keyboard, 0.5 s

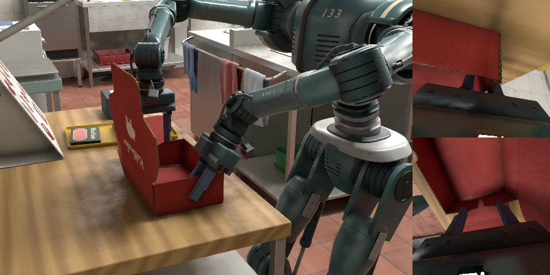R -136 439 1199, 0 100 -1, -92 0 -40, 66. L -32 483 996, -53 82 -23, 41 1 -91, 25. Base. Camera 523, 0 34 94, 100 0 0

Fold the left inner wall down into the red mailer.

R> a1 L> x14
